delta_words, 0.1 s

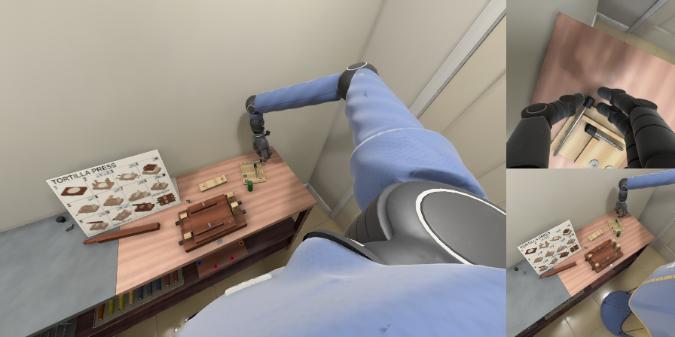R 60 772 773, 16 99 3, 66 -8 -74, 21, tips 0 -22 176, 15 21 178, -15 21 178. Base. Head -30 49. Camera 1702, 0 76 66, 100 0 0

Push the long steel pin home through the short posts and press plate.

R down 1t500500500i500500500m500500500
